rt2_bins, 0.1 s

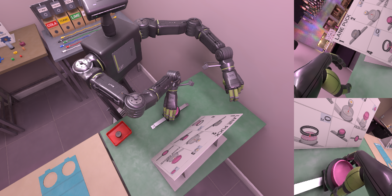R 443 -2 70, 1 0 -100, 53 -85 1, 96, tips 15 -10 124, 21 103 125, 4 102 125, -13 98 122, -28 97 106. L 667 197 197, 40 -1 -92, -62 73 -28, 50, tips 15 -14 124, 24 -78 125, 6 -79 126, -10 -40 66, -21 -39 59. Base. Camera 627 -401 870, -38 39 -83, 78 63 -6

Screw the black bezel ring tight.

0 128 128 128 128 128 128 14 127 112 126 129 136 126 128 133 128 128 130 128 128 128 128 128 128 128 128 128 128 123 128 128 128 128 128 128 128 128 128 128 128 128 128 128 128 128 128 128
